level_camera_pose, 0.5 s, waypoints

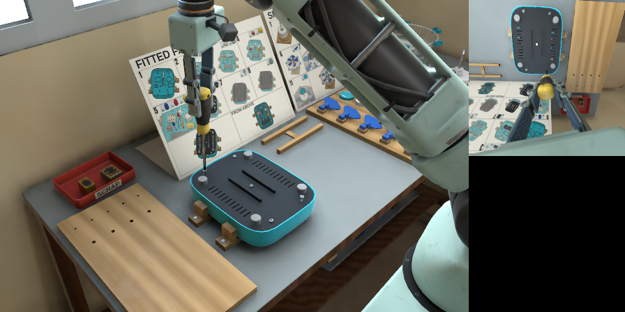R -72 447 793, -1 100 0, -50 -1 -86, 31. Base. Camera 1469, -1 59 81, 100 1 0
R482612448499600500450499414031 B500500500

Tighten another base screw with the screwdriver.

R482611448500600500517500401022
